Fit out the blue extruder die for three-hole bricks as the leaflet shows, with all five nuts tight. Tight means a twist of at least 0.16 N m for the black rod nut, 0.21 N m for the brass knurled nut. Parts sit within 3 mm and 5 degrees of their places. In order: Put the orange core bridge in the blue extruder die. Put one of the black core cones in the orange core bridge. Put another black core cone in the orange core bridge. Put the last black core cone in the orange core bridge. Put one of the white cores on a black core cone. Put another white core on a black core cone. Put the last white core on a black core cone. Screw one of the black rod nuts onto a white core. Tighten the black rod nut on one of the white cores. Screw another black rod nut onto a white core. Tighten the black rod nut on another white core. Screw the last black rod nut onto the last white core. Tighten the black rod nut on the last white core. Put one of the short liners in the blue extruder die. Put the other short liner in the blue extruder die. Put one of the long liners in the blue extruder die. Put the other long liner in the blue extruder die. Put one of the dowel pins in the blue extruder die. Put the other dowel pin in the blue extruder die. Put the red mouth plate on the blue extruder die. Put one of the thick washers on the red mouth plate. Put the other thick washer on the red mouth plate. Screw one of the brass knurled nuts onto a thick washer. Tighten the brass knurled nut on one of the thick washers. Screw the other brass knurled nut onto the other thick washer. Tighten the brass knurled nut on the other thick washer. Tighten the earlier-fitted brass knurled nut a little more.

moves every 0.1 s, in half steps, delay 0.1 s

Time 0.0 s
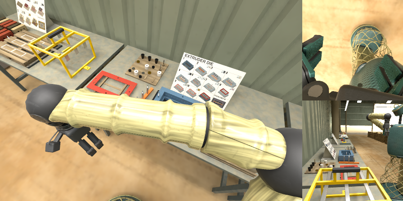C555 R451624292500600500579499438112e566558262

hold
B500500502
B500500508
B500500516
B500500524
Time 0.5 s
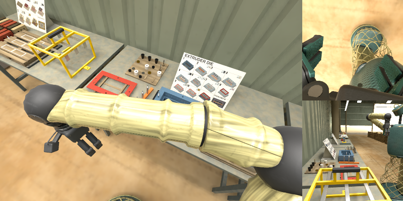C555 R448624292500600500580499440112e564558264

R498500500 B500500532
R498500500 B500500540
B500500548
B500500554
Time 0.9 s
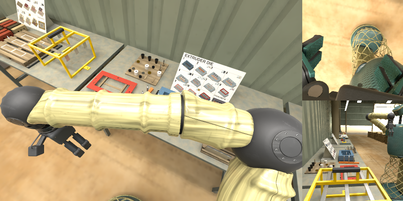C555 R436624289500600500586499450112e554558275

R498500500 B500500559
R498500500 B500500565
B500500571
B500500575
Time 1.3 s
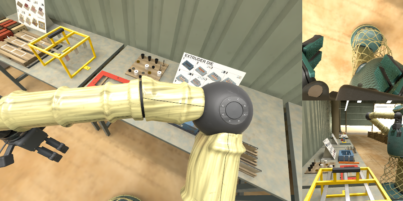C555 R416624282501600500594499467112e535558291

B500500578
B500500581
B500500583
B500500583
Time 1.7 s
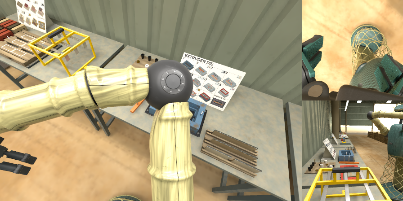C555 R393624268501600500600499491112e507558305

B500500584
B500500584
B500500582
B500500580
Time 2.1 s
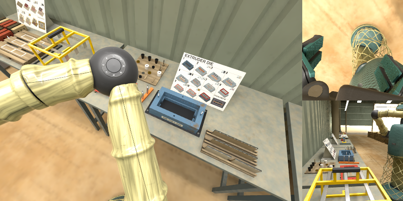C555 R374624248501600500599499516112e476558312

B500500577
B500500573
B500500569
B500500564
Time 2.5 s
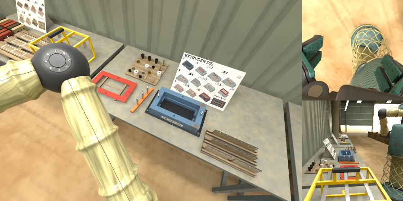C555 R362624227501600500593499537112e447558311

B500500558
B500500551
B500500545
B500500537
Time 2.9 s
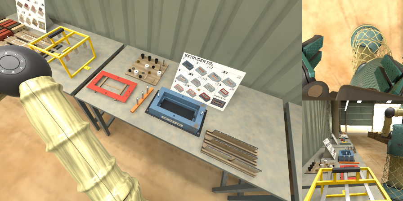C555 R357624210501600500586499551112e427558307

B500500530
B500500522
R502500502 B500500514
hold
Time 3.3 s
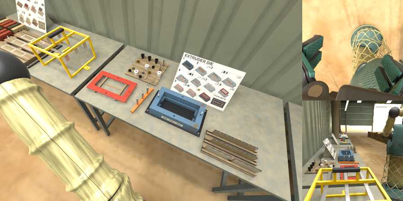C555 R355624203501600500582499557112e419558304

B504500501
B511500499
B520500499
B528500499
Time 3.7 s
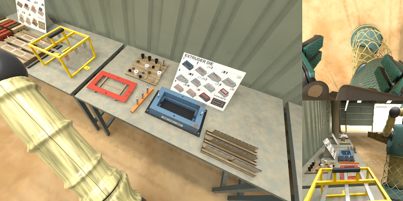C555 R353624206500600501582499557112e416558308

B536500499
B542500499
B549500499
B555500499
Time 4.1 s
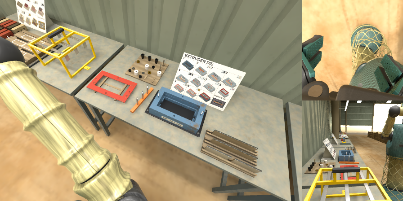C555 R343624221500600500582499557112e406558323

B560500500
B564500500
B567500499
B570500499
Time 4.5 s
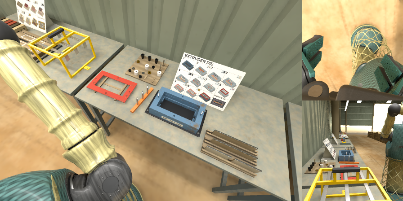C555 R327624244500600500582499557112e391558345

B571500499
B571500499
B570500499
B569500499
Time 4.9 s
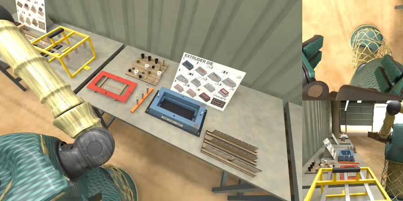C555 R310624270501600500582499557112e374558371

B566500499
B562500499
B558500499
B552500499
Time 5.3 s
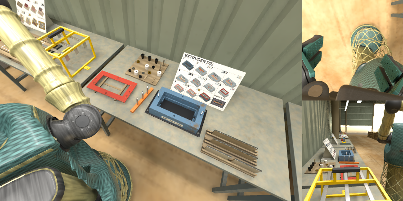C555 R295624292501600500583499556112e359558393

B547500499
B540500500
B532500500
B523500500
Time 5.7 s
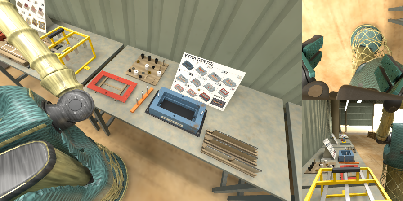C555 R285624307501600500583499556112e350558408

B515500500
B507500499
B502500495
B500500487
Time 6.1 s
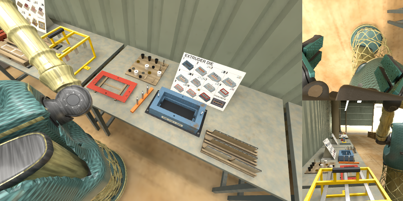C555 R283624311501600500583499556112e348558411

B499500476
B499500465
R502498502 B500500455
B500500446
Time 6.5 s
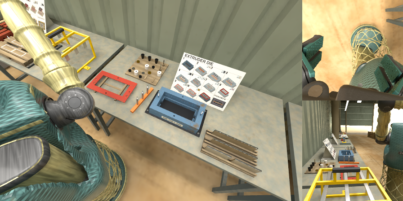C555 R286624321501600500588499547112e360558415

B500500437
R502500500 B500500431
B500500425
B500500421
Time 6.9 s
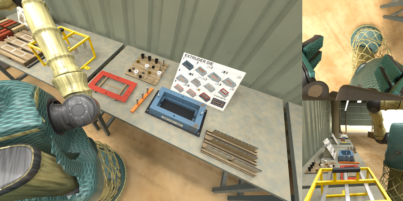C555 R295624342501600500596499529112e386558419

B500500421
R500500500 B500500421
B500500421
B500500424
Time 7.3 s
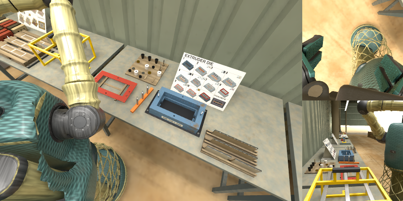C555 R310624363501600500600499505112e417558416

B500500429
B500500436
B500500444
B500500453
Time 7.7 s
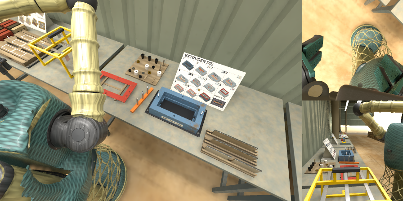C555 R324624376500600500599499488112e436558411

B500500463
R498500500 B500500473
B500500484
R497500497
